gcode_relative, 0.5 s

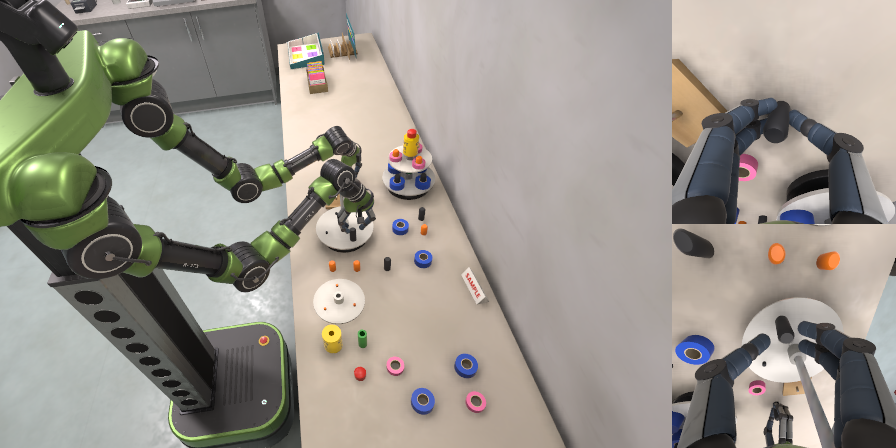R 585 97 113, -14 6 -99, -99 -1 14, 30, tips 0 -24 145, 12 23 146, -12 23 146. L 626 429 22, 0 0 -100, 70 72 0, 10, tips 0 12 143, 12 -16 146, -12 -14 146. Base. Camera 486 -746 1044, 3 68 -73, 99 -13 -7

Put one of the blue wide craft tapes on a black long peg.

T1 G91 G1 X7.0 Y-43.6 Z1.2 A-0.6 B-0.4 C-3.1 S43.6
T1 M100 (thumb) 0.0 -8.7 -0.1
T1 M100 (index) 0.0 8.9 0.1
T1 M100 (middle) 0.0 9.4 0.1
T2 G91 G1 X-7.9 Y-10.4 Z31.9 A0.0 B0.0 C0.0 S0.0
T2 M100 (thumb) 0.0 0.7 1.0
